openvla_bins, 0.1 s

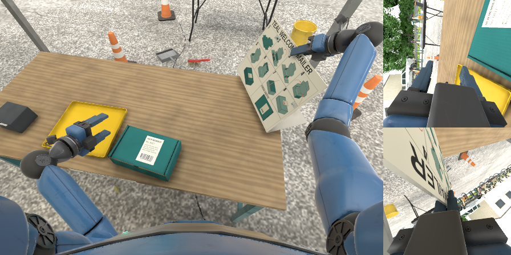R 409 -296 736, -44 -15 89, -88 -12 -46, 7. L -311 -9 665, 38 -47 80, -13 83 55, 60. Base. Head 0 57. Camera 1562, 0 -54 -84

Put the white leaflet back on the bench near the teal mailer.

107 128 124 132 123 116 0 128 128 128 128 128 128 164 128 128 128 128 128
